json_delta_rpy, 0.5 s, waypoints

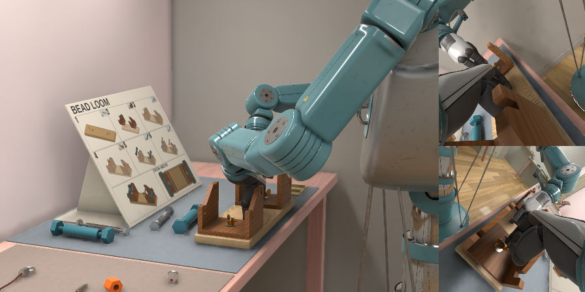R 404 -98 53, 1 0 -100, -15 99 0, 0, tips 21 44 80, 17 48 124, 6 44 74. L 381 13 15, 0 -5 -100, -1 100 -5, 12, tips 18 -28 105, 18 -67 107, 6 -43 74. Base. Camera -90 1437 471, 35 -92 -19, -93 -36 0

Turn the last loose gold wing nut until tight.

{"right": {"position": {"x": 12.8, "y": -16.3, "z": -1.6}, "rotation": {"roll": 0.3, "pitch": 0.1, "yaw": -0.3}, "thumb": {"thumb_x": 0.9, "thumb_y": 0.3, "thumb_z": 0.3}, "index": {"index_x": -0.1, "index_y": -0.3, "index_z": 0.5}, "middle": {"middle_x": 0.0, "middle_y": 0.0, "middle_z": -0.1}}, "left": {"position": {"x": -1.0, "y": -0.3, "z": -12.0}, "rotation": {"roll": 0.0, "pitch": 0.1, "yaw": -0.1}, "thumb": {"thumb_x": -0.4, "thumb_y": 1.2, "thumb_z": 1.7}, "index": {"index_x": -0.1, "index_y": -0.1, "index_z": 0.5}, "middle": {"middle_x": -0.1, "middle_y": -0.2, "middle_z": 0.0}}, "base": {"forward": -0.3, "left": -0.4, "turn_left": 0.0}}
